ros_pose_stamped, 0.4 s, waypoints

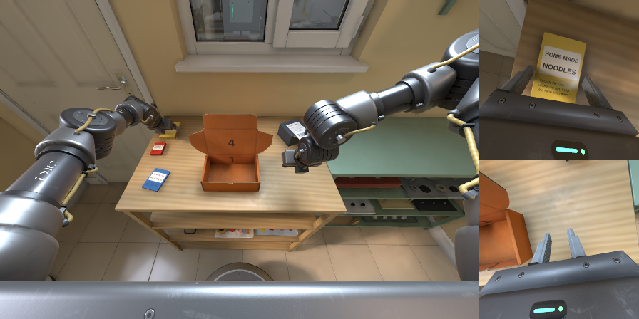R 502 -197 120, 46 0 -89, -1 -100 0, 32. L 816 388 28, 56 0 -83, 0 -100 -1, 96. Base. Head 0 50. Camera 128 -1 597, 64 0 -77, 0 -100 0
right_pose: {position: {x: 0.5019, y: -0.1969, z: 0.1204}, orientation: {x: -0.972, y: 0.006, z: -0.234, w: 0.000}}
right_gripper: {position: 0.0319}
left_pose: {position: {x: 0.8155, y: 0.3878, z: 0.0280}, orientation: {x: -0.957, y: 0.000, z: -0.290, w: 0.003}}
left_gripper: {position: 0.0963}
base: {forward: 0.0000, left: 0.0000, turn_left: 0.000}
head: {pan: 0.000, tilt: 0.873}

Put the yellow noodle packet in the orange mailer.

right_pose: {position: {x: 0.5014, y: -0.1963, z: 0.1208}, orientation: {x: -0.972, y: 0.006, z: -0.234, w: 0.000}}
left_pose: {position: {x: 0.8160, y: 0.3894, z: 0.0196}, orientation: {x: -0.957, y: 0.000, z: -0.291, w: 0.003}}
left_gripper: {position: 0.0817}
head: {pan: 0.001, tilt: 0.873}
